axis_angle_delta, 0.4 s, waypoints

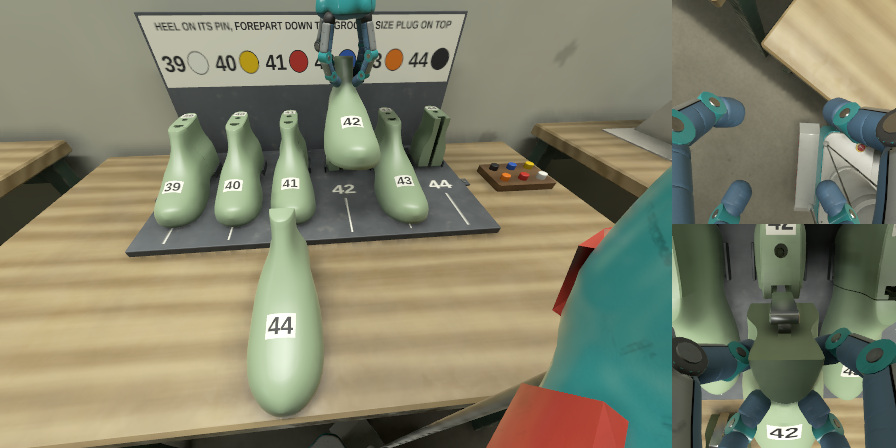R 478 -361 215, 3 -5 -100, -98 -18 -2, 34, tips 0 -26 122, 27 0 122, 0 22 122, -21 0 121. L 385 325 224, 31 0 -95, 71 -66 23, 65, tips 0 39 123, 39 0 123, 0 -39 123, -39 0 123. Base. Head -40 43. Camera 140 -54 310, 56 -47 -68, -65 -76 0

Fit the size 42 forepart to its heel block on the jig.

right position: 0.2 0.0 -0.9; rotation: 0.60 0.79 0.13 0.2; gripper: 2.0; thumb: 0.0 2.7 -1.6; index: -3.9 -0.2 -2.7; middle: 0.3 -3.2 -2.3; ring: 3.2 -0.3 -2.2
left position: 0.0 0.0 0.0; gripper: 6.5; thumb: 0.0 -0.1 0.0; index: 0.0 0.0 0.0; middle: 0.0 0.1 0.0; ring: 0.0 0.0 0.0
base: 0.0 0.0 0.0
head: 0.1 0.0
